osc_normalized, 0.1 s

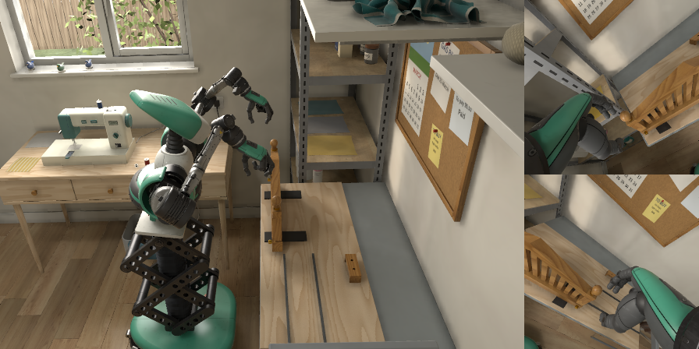R 377 -179 366, 0 0 -100, 100 0 0, 46, tips 14 17 124, 24 77 125, 6 77 125, -10 40 66, -22 39 60. L 380 267 359, 0 0 -100, -100 0 0, 46, tips 15 -16 124, 23 -77 125, 6 -78 125, -10 -40 66, -21 -39 60. Base. Camera 425 -1531 1185, -2 85 -52, 100 1 -3

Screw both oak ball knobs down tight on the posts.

done
